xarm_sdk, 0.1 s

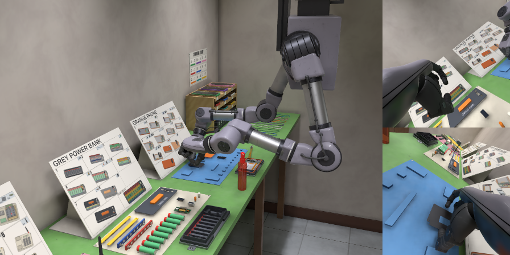R 491 -191 15, 0 1 -100, 33 94 1, 35, tips 15 12 112, 24 80 113, 5 43 75, -11 40 66, -27 37 60. L 428 231 203, 45 -21 -87, -79 36 -50, 10, tips 16 -29 108, 22 -64 110, 5 -43 74, -11 -40 66, -27 -37 59. Base. Camera 89 1575 758, 22 -93 -30, -97 -23 -2
right.set_servo_cartesian([490.7, -190.8, 14.8, 179.7, -0.1, 160.7])
right.set_gripper_position(306)
right.move_thumb(15.3, 12.2, 112.2)
right.move_index(23.9, 80.4, 113.4)
right.move_middle(5.0, 43.1, 74.5)
right.move_ring(-11.3, 40.2, 65.9)
right.move_little(-27.0, 37.4, 59.8)
left.set_servo_cartesian([427.9, 230.5, 203.2, -149.9, -0.2, -115.0])
left.set_gripper_position(92)
left.move_thumb(15.5, -28.6, 108.2)
left.move_index(22.5, -64.4, 109.7)
left.move_middle(5.0, -43.5, 74.3)
left.move_ring(-11.3, -40.3, 65.5)
left.move_little(-27.0, -37.4, 59.3)
base.move(0.0, 0.0, 0.0)

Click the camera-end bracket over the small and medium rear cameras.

right.set_servo_cartesian([490.8, -190.9, 5.8, 179.7, 0.1, 160.7])
right.set_gripper_position(307)
right.move_thumb(15.4, 12.1, 112.2)
right.move_index(23.8, 80.4, 113.0)
right.move_middle(5.0, 43.1, 74.6)
right.move_ring(-11.5, 40.1, 65.7)
right.move_little(-27.5, 37.3, 59.9)
left.set_servo_cartesian([427.8, 230.1, 203.2, -149.9, -0.2, -115.0])
left.set_gripper_position(93)
left.move_thumb(15.4, -27.9, 108.4)
left.move_index(22.7, -64.5, 109.7)
left.move_middle(5.0, -43.5, 74.4)
left.move_ring(-11.5, -40.3, 65.2)
left.move_little(-27.5, -38.2, 58.9)
